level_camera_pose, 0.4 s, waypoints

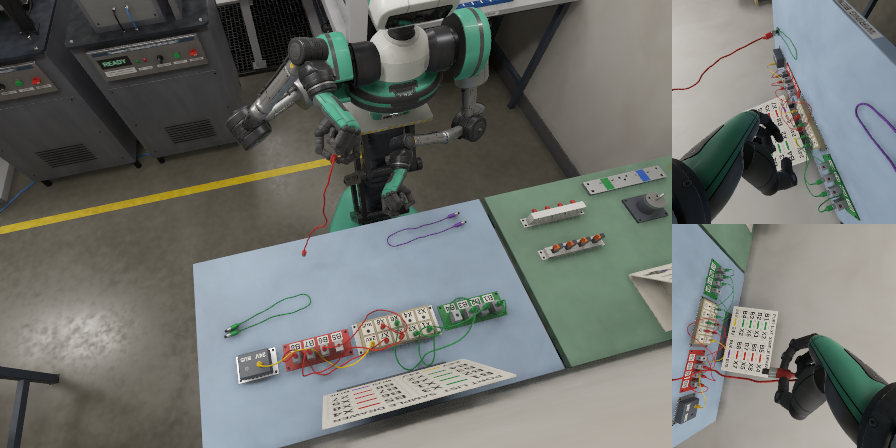R -25 605 467, -30 70 -65, 91 0 -42, 2, tips 16 34 106, 23 57 108, 6 45 62, -10 43 56, -22 42 51. L 187 997 568, 48 49 -72, 83 0 56, 15, tips 17 -26 106, 17 -68 108, 6 -43 74, -10 -40 66, -21 -39 59. Base. Camera 2021, -3 88 47, 100 3 0
R494651367470570435591500458002t500500500i500500500m500500500r500500500l500500500 L547749392548549428583500556015t500500500i500500500m500500500r500500500l500500500 B500500500

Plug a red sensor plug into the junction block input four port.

R494650367470569434591500459000t502505498i497493497m500499501l501499501 L547749392548550428583500556015t500501500l500500499
